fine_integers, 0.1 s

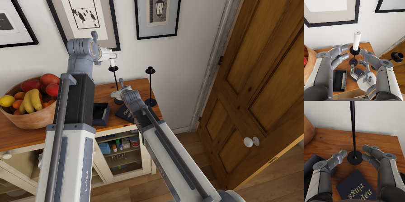R 731 -6 1048, 84 20 -51, 24 -97 1, 38, tips 0 -28 146, 12 27 147, -12 27 146. L 718 27 1276, 79 -20 -58, -23 -97 1, 25, tips 0 22 145, 12 -20 147, -12 -20 146. Camera 40 -20 1648, 68 -17 -71, -24 -97 0
73142,-560,104783,-26180,-3195,-14965,3754,0,-2801,14571,1151,2669,14667,-1152,2656,14634,71840,2698,127574,26751,-3081,13782,2497,0,2192,14539,1151,-2014,14684,-1152,-2017,14642

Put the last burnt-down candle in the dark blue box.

73153,-566,104771,-26182,-3200,-14960,3776,0,-2808,14568,1152,2678,14662,-1151,2610,14606,72049,2067,128994,26294,-2968,14731,2469,0,2202,14537,1151,-2025,14679,-1151,-2011,14633
